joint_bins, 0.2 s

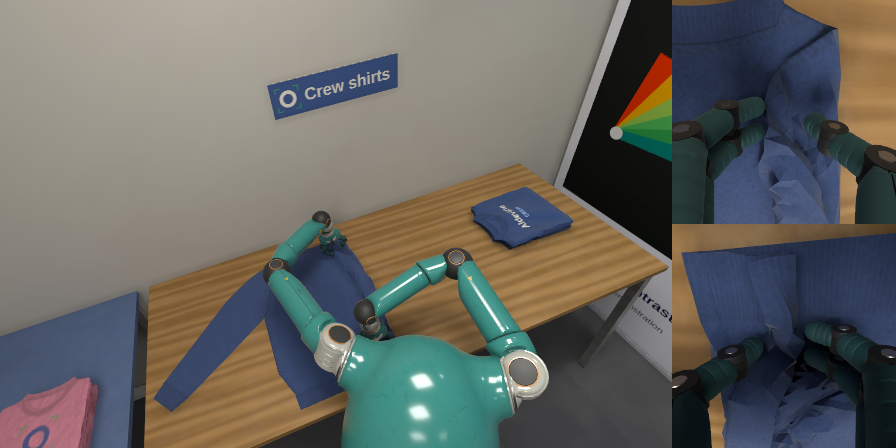R joints 138 5 -84 106 101 -82 5, 228 146 33, 7 -11 -99, -54 83 -13, 33, tips 0 -26 145, 12 24 147, -12 24 146. L joints 101 78 -73 74 -86 69 -39, 659 394 37, 28 -7 -96, 49 -85 20, 30, tips 0 25 146, 12 -23 147, -12 -23 147. Torso joints 363. Base. Camera -392 12 1185, 70 24 -67, 23 -97 -11

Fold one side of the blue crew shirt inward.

129 129 130 128 130 126 127 65 128 128 128 128 128 128 128 128 128 130 129 129 128 128 131 128 62 128 128 128 128 128 128 128 128 128 128 128 128 128
